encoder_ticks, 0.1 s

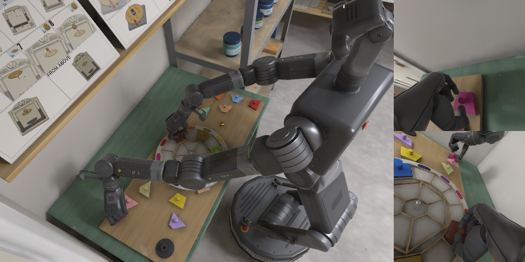R joints 65 -16 -83 43 76 -47 -21, 476 238 43, 0 0 -100, 27 96 0, 2, tips 18 34 106, 18 57 108, 7 45 62, -10 43 56, -22 42 51. L joints 46 27 24 42 -37 -100 98, 410 640 32, 0 0 -100, 75 -67 0, 15, tips 18 -26 106, 17 -68 108, 6 -43 74, -10 -40 66, -21 -39 59. Torso joints 387. Base. Camera -90 641 1051, 42 -39 -82, -73 -68 -6
2791,1870,1106,2539,2915,1516,1807,2,18,34,106,18,57,108,7,45,62,-10,43,56,-22,42,51,2570,2358,2317,2522,1632,908,3165,15,18,-26,106,17,-68,108,6,-43,74,-10,-40,66,-21,-39,59,387,0,0,2048

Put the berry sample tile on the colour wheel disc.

2783,1866,1106,2528,2915,1522,1797,0,19,39,103,20,49,103,7,45,63,-10,43,56,-21,41,51,2573,2359,2318,2496,1632,927,3179,15,18,-26,106,17,-68,108,6,-43,74,-10,-40,66,-21,-39,59,387,0,0,2048
